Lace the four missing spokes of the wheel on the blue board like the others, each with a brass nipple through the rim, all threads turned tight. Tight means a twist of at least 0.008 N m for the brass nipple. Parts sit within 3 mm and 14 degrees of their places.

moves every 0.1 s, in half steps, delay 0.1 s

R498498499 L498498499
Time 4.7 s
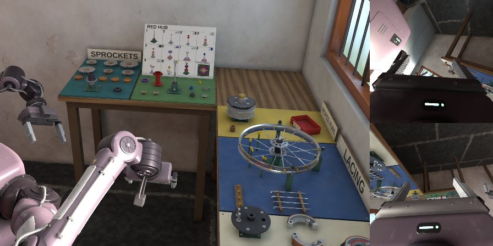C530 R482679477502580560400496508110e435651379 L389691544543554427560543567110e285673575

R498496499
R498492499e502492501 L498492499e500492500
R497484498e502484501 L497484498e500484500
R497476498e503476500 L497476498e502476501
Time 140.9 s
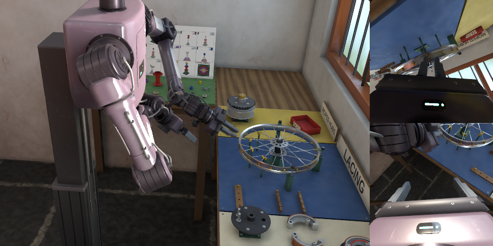C530 R505697575551575541562500422110e482663468 L560712602580559494538457582015e479621660

L507478491501504541500
L508486493501504541500
L509490495500502543500
L512494494500500546500
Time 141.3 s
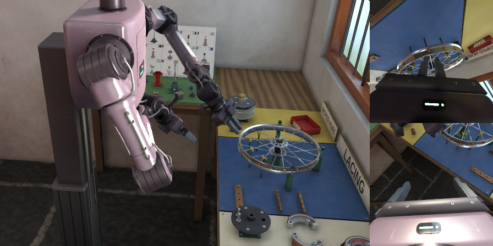C530 R505697574551575541562500422110e482663468 L562708601559581493551470581015e481614662

L512498494499496547500e569510470
L512502494496490545500e571514464
L512506494493484538500
L508512493494480531500
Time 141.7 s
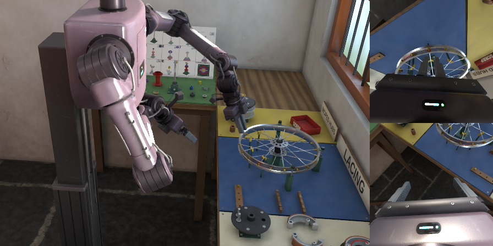C530 R506697574551576541562500422110e482663468 L566708600531595494551489585015e494617655

L505512494494478524500
L505510494495480519500
L504510495496484515500
L502512497498492509500
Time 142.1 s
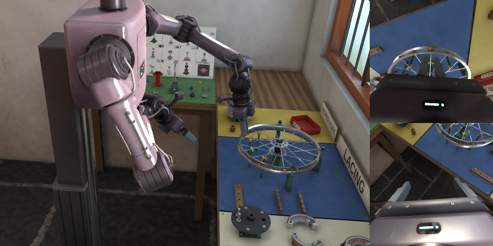C530 R505697574551575541562500422110e482662468 L568711599517598494539499592015e501620649

L500512497
L497510498
L497506498
hold
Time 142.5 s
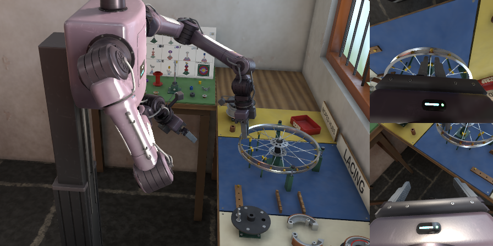C530 R506697574551575541562500422110e482662468 L568714599516599494538500593015e502621648

hold
L498498499500500500485
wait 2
L497498498
hold
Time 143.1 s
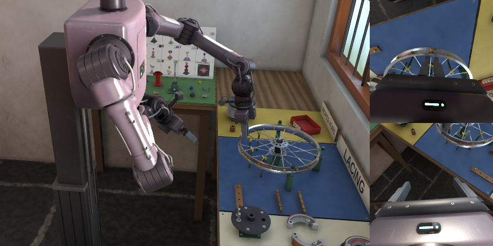C530 R506697574551575541562500422110e482663468 L568714599515599494538500593000e502621648

hold
hold
L499500502501502498500
L499502504500504497500
L499506504498504499500
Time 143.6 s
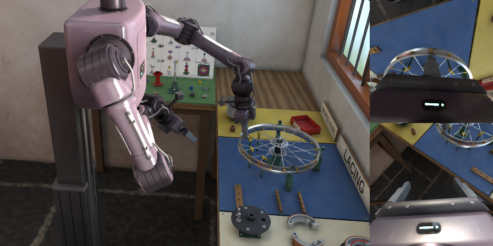C530 R506697574551575541562500422110e482663468 L568714600516598493539500592000e502621648

L499510502
L495508494500496500500
L493504487500490500500
L490504480500488500500
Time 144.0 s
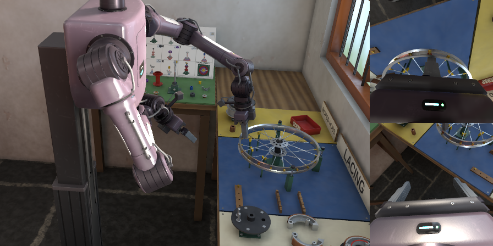C530 R505697575551575541562500422110e482662468 L568715600517598493537500593000e502622648

L490502480502486501500
L493498487
L496494495500500500500
L502490507500508500500
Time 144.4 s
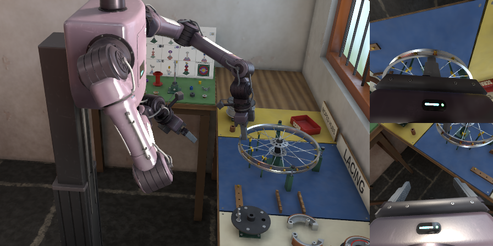C530 R506697574551576541562500422110e482663468 L567715597516599495532500595000e502622647

L505492519500518500500
L504500518500516500500
L501508506
L496508492500496500500
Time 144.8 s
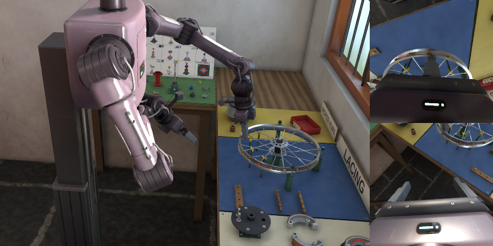C530 R505697575551575541562500422110e482663468 L568715601516599493540500592000e502622648

L492504484500490500500
L490502480500486500500
L492502481500486500500
L494498488
